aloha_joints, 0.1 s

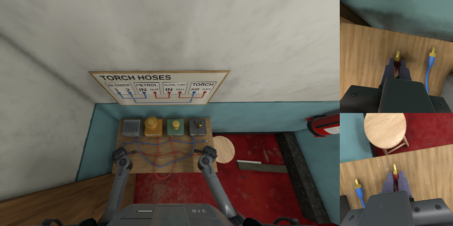R joints -23 4 -13 92 48 -65 58, 245 -305 819, 1 -29 -96, -100 -2 0, 13. L joints -26 1 1 95 38 -64 55, 237 364 825, 1 29 -96, 100 -1 1, 13. Torso joints 649. Base. Head 0 69. Camera 216 0 1757, 36 0 -93, 0 -100 0
[-0.445, 0.019, 0.011, 1.661, 0.657, -1.122, 0.955, 0.14, -0.400, 0.076, -0.234, 1.612, 0.832, -1.142, 1.018, 0.14, 0.649, 0.000, 0.000, 0.000, -0.002, 1.198]

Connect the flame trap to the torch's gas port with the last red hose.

[-0.505, 0.046, -0.029, 1.790, 0.660, -1.165, 0.896, 0.00, -0.431, 0.114, -0.256, 1.669, 0.807, -1.148, 0.968, 0.00, 0.649, 0.000, 0.000, 0.000, -0.003, 1.198]
